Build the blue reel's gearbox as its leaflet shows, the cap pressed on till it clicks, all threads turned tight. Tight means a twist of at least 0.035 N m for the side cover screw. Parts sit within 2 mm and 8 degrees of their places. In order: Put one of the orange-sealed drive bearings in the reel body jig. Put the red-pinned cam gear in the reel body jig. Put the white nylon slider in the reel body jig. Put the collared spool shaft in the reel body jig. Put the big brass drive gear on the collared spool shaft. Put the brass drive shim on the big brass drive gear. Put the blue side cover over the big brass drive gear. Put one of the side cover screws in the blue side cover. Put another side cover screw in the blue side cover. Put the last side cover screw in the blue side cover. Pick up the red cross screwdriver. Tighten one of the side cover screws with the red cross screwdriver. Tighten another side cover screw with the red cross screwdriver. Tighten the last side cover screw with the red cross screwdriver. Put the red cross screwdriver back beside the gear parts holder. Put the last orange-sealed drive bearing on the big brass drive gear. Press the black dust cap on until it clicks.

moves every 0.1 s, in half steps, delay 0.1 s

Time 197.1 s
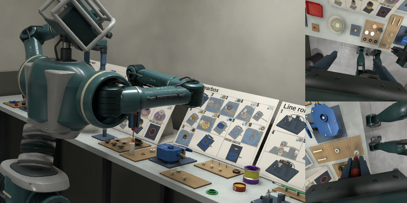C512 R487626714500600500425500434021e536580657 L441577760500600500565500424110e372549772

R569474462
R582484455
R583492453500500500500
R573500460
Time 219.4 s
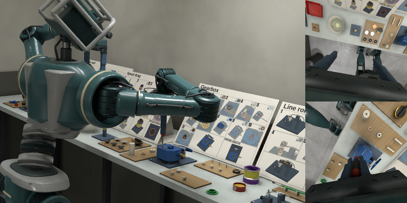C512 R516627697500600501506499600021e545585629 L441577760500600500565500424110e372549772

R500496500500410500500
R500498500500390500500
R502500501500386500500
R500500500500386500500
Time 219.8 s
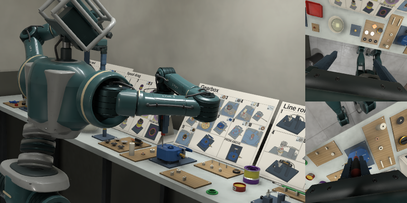C512 R516626697500600501444500583021e545585630 L441577760500600500565500424110e372549772

R500500500500384500500
R500500500500384500500
R500500500500386500500
R500500500500386500500
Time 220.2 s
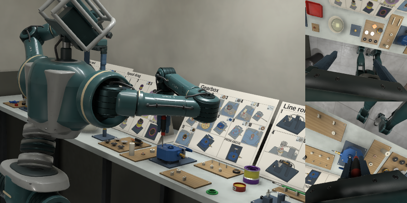C512 R516626697500600501401500511021e545586630 L441577760500600500565500424110e372549772

R500500500500384500500
R500500500500384500500e501496498
R500500500500386500500
R500498500500386500500
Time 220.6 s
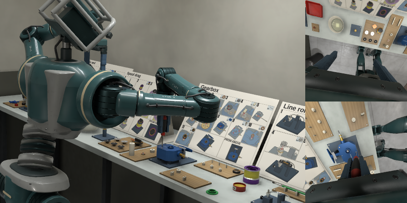C512 R516626697500600501427500432021e545586630 L441577760500600500565500424110e372549772

R500498500500384500500
R500500500500384500500
R500500500500386500500
R500500500500386500500
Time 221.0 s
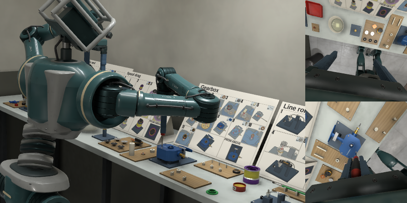C512 R516626697500600501504501400021e545586630 L441577760500600500565500424110e372549772

R500500500500386500500
R500500500501384498500
R500500500501384498500
R500500500498386499500
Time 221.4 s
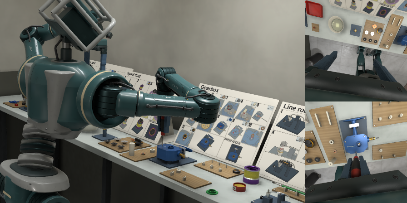C512 R516626697500600501579501438021e545586630 L441577760500600500565500424110e372549772

R500500500498394499500e501496498
R500500500500432500500 Le500504500
Re501496498
hold
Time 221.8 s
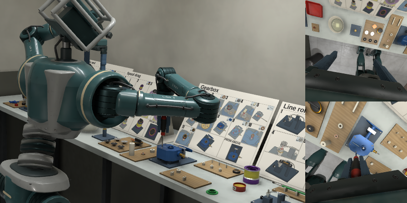C512 R516626697500600501600500495021e545586630 L441578760500600500565500424110e372549772

R500498500500500500500
hold
R500502500
R499506502
R499512502500508500500
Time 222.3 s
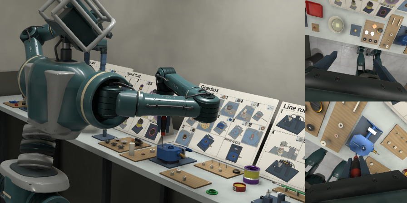C512 R516626697500600501600500496021e545586630 L441577760500600500565500424110e372549772

R500508500500548500500
R501506498500592500500
R501506498500614500500
R501506498500620500500
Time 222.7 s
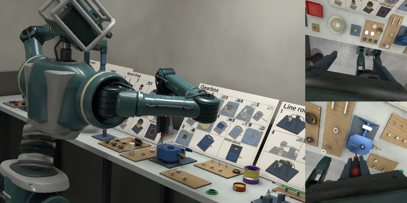C512 R516627698500600501592500462021e545586630 L441577760500600500565500424110e372549772

R501506498500620500500
R499506497499620502500
R499506497499620502500
R499506497499620502500
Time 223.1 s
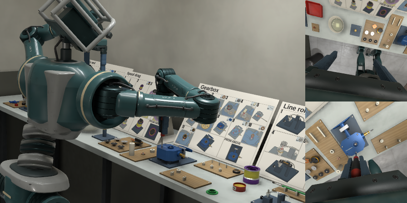C512 R516627697500600501529501404021e545587630 L441577760500600500565500424110e372549772

R498506499500620500500
R498506499500620500500e501498498
R498506499499620502500
R500506500499620502500
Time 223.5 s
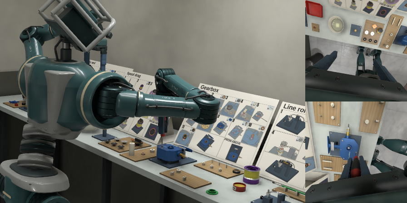C512 R515627697501600501444501417021e545587630 L441577760500600500565500424110e372549772

R500506500499618502500
R500506500500618500500
R500506500502620501500
R500506500502620501500
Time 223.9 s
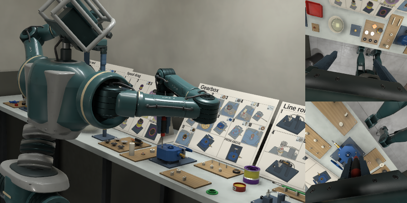C512 R515627697500600501400500490021e545587630 L441577760500600500565500424110e372549772

R500506500500620500500e502498496
R500506500499620502500
R501506498499620502500
R501506498500620500500
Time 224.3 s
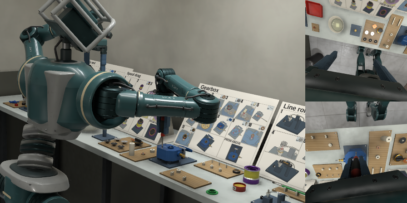C512 R515627697500600501430499571021e545586630 L441577760500600500565500424110e372550772

R501506498500620500500
R501504498499612502500
R502500501497570501500
R502494501498518499500
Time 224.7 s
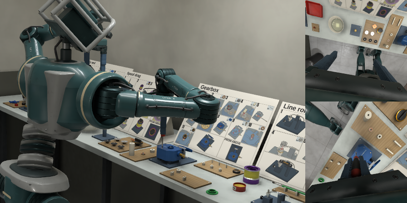C512 R515627697500600502509498600021e545587629 L441577760500600500565500424110e372550772

R500494500500456500500
R500496500500408500500
R500500500500386500500
R499500502500382500500
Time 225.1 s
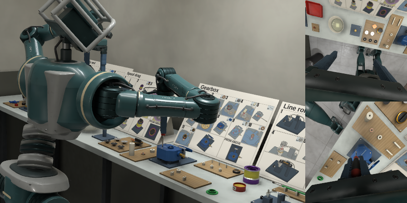C512 R516626697500600501485499599021e545587630 L441577760500600500565500424110e372550772

R500500500501382498500
R500500500501382498500
R498500499500382500500e501492498
R498500499500382500500
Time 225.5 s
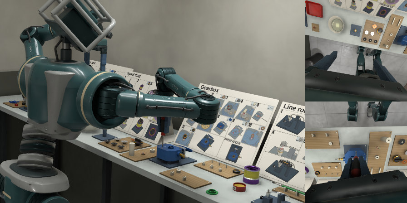C512 R516626698500600501414500551021e545587630 L441577760500600500565500424110e372550772

R500500500500382500500
R502500501500382500500
R500500500500382500500
R500500500501382498500
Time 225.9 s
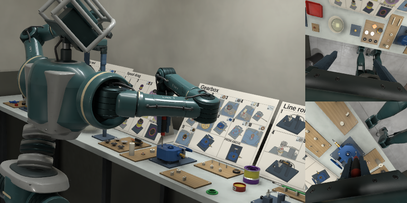C512 R516626698500600501406500466021e545586630 L441577760500600500565500424110e372550772

R500500500501382498500
R501500498498382499500
R501500498498382499500
R500500500500382500500
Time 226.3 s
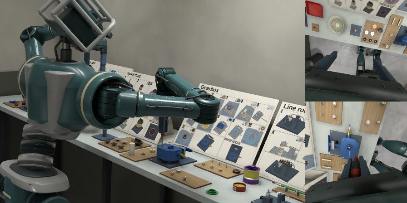C512 R516626697500600501467501406021e545587630 L441577760500600500565500424110e372550772

R500500500500382500500
R500500500500382500500
R500500500500382500500
R500500500498382499500
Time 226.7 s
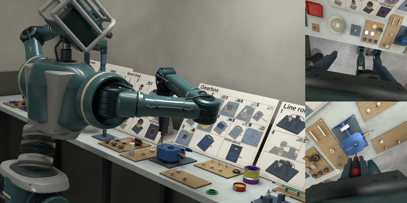C512 R516626697500600501552501415021e545587630 L441577760500600500565500424110e372550772

R500498500498382499500e501494498
R500498500500390500500
R500500500501430498500
hold
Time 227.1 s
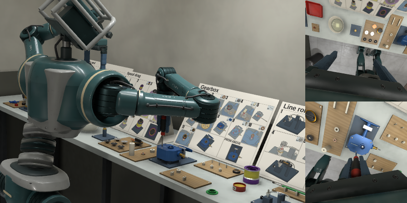C512 R516626697500600501599500484021e545586630 L441577760500600500565500424110e372548773

R499500502500496500500
R500500500
hold
hold
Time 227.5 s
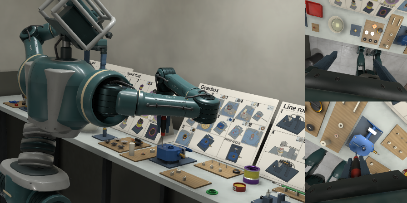C512 R516626697500600501600500496021e545587630 L441577760500600500565500424110e371549773

R500506500
R499510502500508500500
R500508500500548500500
R500506500502590501500
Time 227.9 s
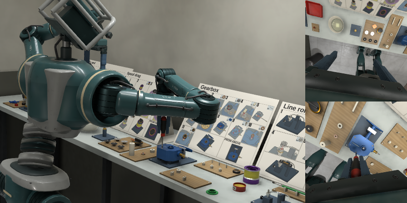C512 R516627697500600501599500489021e545587630 L441577759500600500565500424110e371549773

R500506500502612501500
R500506500499616502500
R500506500499616502500
R501506498500616500500e502486496
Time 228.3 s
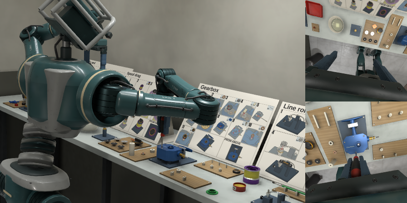C512 R516627697500600501560501420021e545588630 L441577760500600500565500424110e371549773

R499506497500616500500e503476495
R498506499500616500500
R500506500500616500500
R500506500499616502500
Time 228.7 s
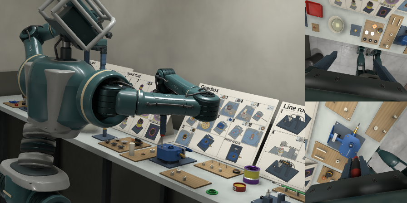C512 R515627697500600501479501402021e545585629 L441577760500600500565500424110e372549773

R500506500499616502500
R500506500500616500500
R500506500500616500500
R500506500500618500500
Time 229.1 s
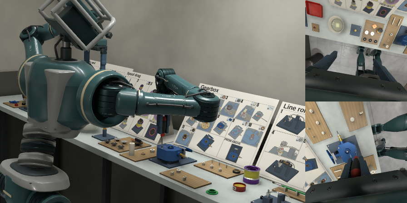C512 R515627697500600501412501452021e545585629 L441577760500600500565500424110e372549773

R500506500499616502500
R501506498500616500500
R501506498500616500500e500494500
R501506498499618502500
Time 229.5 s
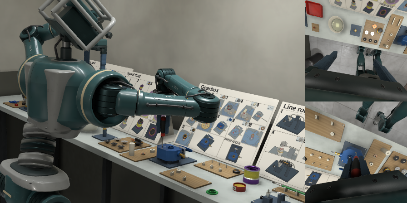C512 R515627697500600502407500536021e545586629 L441577760500600500565500424110e372549773

R501506498499616502500
R501506498497616501500
R501506498497616501500
R501504498497610501500
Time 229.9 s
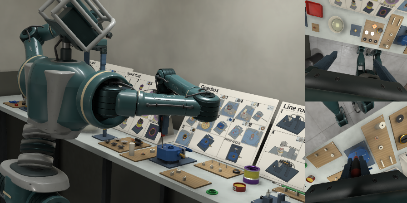C512 R515627698500600502466498594021e545585629 L441577760500600500565500424110e372549772

R501500498498570499500
R500494500498518499500
R499494502500456500500
R499496502500410500500
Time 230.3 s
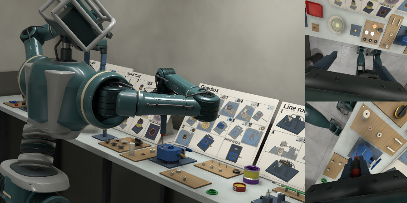C512 R516626697500600501500499600021e545585630 L441577760500600500565500424110e372549772

R500500500500390500500
R500500500500386500500
R501500498500386500500
R500500500500386500500
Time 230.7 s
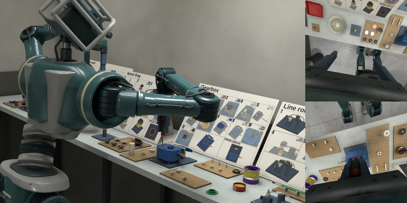C512 R515626698500600501427499569021e545585630 L441577760500600500565500424110e372549772

R500500500501384498500
R500500500501384498500e501494498
R500498500500386500500
R500498500500386500500
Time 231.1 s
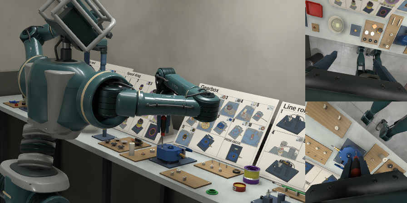C512 R515626697500600501401500489021e545585630 L441577760500600500565500424110e372549772

R500500500500386500500
R501502498500384500500
R500500500500384500500
R500500500500386500500e499492502
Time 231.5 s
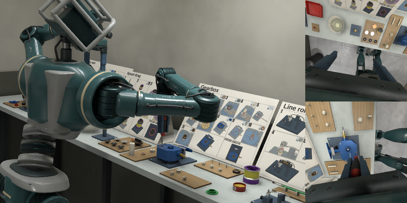C512 R516626697500600501443501418021e545585629 L441577760500600500565500424110e372549772

R500500500500386500500
R502500501501384498500
R500500500501384498500
R500498500500384500500
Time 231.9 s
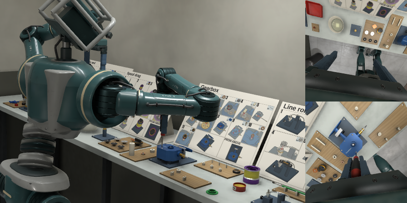C512 R516626697500600501525501403021e545585629 L441577760500600500565500424110e372549773

R500500500498386499500
R500500500498386499500
R500500500500384500500
R500500500500392500500
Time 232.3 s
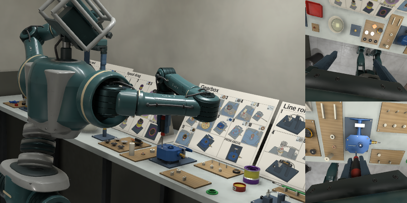C512 R516626697500600500590500456021e545585630 L441577760500600500565500424110e372549773

R500500500501434498500
R500500500500476500500
hold
R500500500500500500500
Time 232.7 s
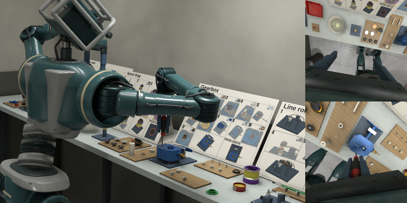C512 R516626697500600501600500496021e545585630 L441577760500600500565500424110e372549773

hold
R499502502
R499506502
R500510500
R499510497500508500500
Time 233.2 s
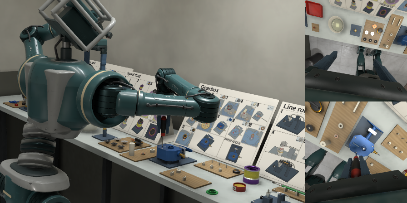C512 R516627698500600501600500495021e545586630 L441577760500600500565500424110e372549773

R499508497500546500500
R501508498499588502500
R501508498499608502500e501498498
R499508497499612502500
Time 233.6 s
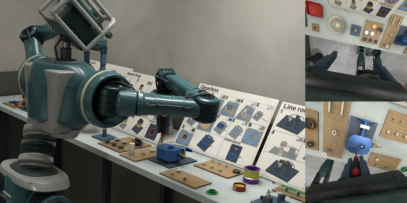C512 R516627698500600501589500454021e545586630 L441577760500600500565500424110e372549773

R499508497499614502500
R497508496499614502500
R497508496499614502500
R496508498499612502500
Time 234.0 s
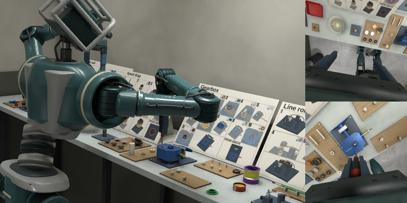C512 R515627697501600501524501403021e545585629 L441577760500600500565500424110e372549772

R498508499499612502500
R498508499499614502500
R498508499501614503500
R500508500501614503500
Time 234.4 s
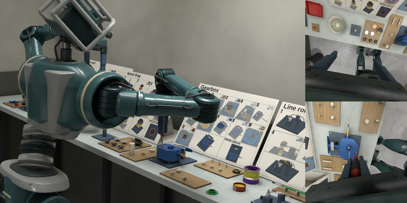C512 R515627697501600501444501417021e545586630 L441577760500600500565500424110e372549772

R500508500499612502500
R500506500499612502500
R501506498499614502500
R501506498499614502500
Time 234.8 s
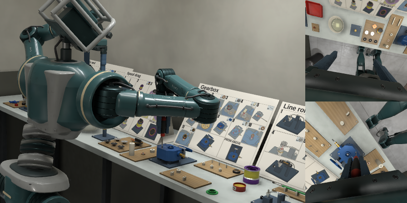C512 R515627697500600501401500486021e545586630 L441577760500600500565500424110e372549772

R499506497499614502500
R499506497500606500500
R499506497500566500500
hold
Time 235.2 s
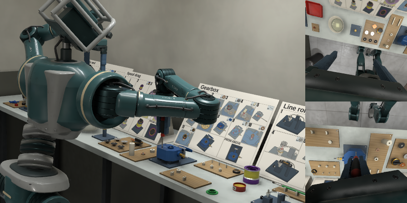C512 R515627697500600502416499554021e545587629 L441577760500600500565500424110e372549772

R500506500497504501500
hold
hold
R499512497
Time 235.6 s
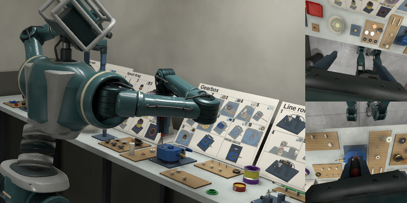C512 R515627697500600501422500563021e545587630 L441577760500600500565500424110e372549772

R498516495499506502500
R500516496499528502500
R499516497499550502500
R499516497497562501500
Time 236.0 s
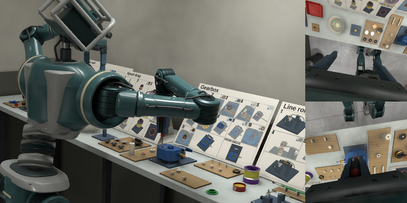C512 R515627697500600502431499573021e545587629 L441577759500600501565500424110e372549772

R501516498497564501500
R501516498496564503500
R501516498498566504500
R499516497499566502500
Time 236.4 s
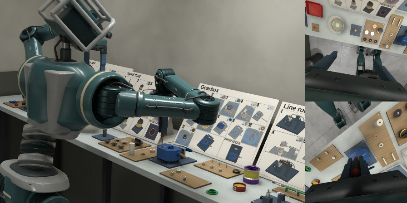C512 R515627697500600502472498596021e545587629 L441577759500600500565500424110e372549772

R499516497497562501500
R501516498497548501500
R502516496496532503500
R502500501500498500500
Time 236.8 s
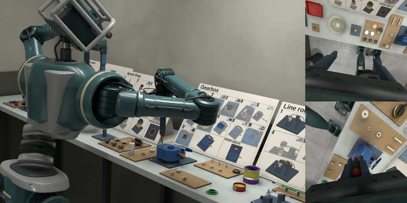C512 R515627697501600502510498599021e545588629 L441577760500600500565500424110e372549772

hold
hold
hold
hold
R500490500500484500500e502490496
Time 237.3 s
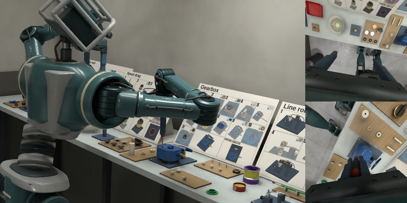C512 R515627697501600502507498600021e545588630 L441577760500600500565500424110e372549772

R500482500500464500500e503470495
R504480500500438500500e503468493
R509484500500418500500
R513486502500408500500
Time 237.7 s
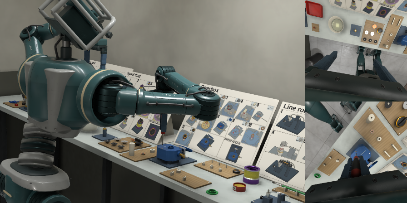C512 R516624697500600502480498598021e546583629 L441577760500600500565500424110e372549773

R514488503500406500500
R514492503498406499500
R517494502499406497500
R517496502501404498500
